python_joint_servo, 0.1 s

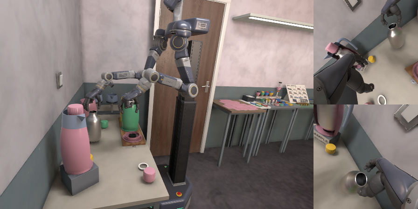R joints -33 38 15 48 -3 -49 -10, 593 69 252, 0 0 -100, 87 50 0, 62, tips 15 8 125, 24 85 125, 6 86 125, -10 40 66, -21 39 60. L joints -28 -16 49 116 22 -70 -17, 379 305 312, 0 0 -100, -100 -1 0, 64, tips 15 -7 124, 24 -86 125, 7 -86 125, -10 -40 66, -21 -39 60. Torso joints 829. Base. Camera 492 1215 635, -27 -92 -29, -96 26 8
right.servo_j([-0.579, 0.669, 0.254, 0.843, -0.054, -0.854, -0.175])
right.gripper.move(0.062)
right.move_thumb(0.015, 0.008, 0.125)
right.move_index(0.024, 0.085, 0.125)
right.move_middle(0.006, 0.086, 0.125)
right.move_ring(-0.010, 0.040, 0.066)
right.move_little(-0.021, 0.039, 0.060)
left.servo_j([-0.494, -0.273, 0.859, 2.020, 0.393, -1.214, -0.295])
left.gripper.move(0.064)
left.move_thumb(0.015, -0.007, 0.124)
left.move_index(0.024, -0.086, 0.125)
left.move_middle(0.007, -0.086, 0.125)
left.move_ring(-0.010, -0.040, 0.066)
left.move_little(-0.021, -0.039, 0.060)
torso.move(0.829)
base.move(0.000, 0.000, 0.000)

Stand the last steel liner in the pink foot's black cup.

right.servo_j([-0.575, 0.669, 0.254, 0.828, -0.052, -0.839, -0.180])
right.gripper.move(0.063)
right.move_thumb(0.015, 0.009, 0.124)
right.move_middle(0.006, 0.085, 0.125)
right.move_ring(-0.011, 0.040, 0.066)
right.move_little(-0.022, 0.039, 0.060)
left.move_middle(0.007, -0.085, 0.125)
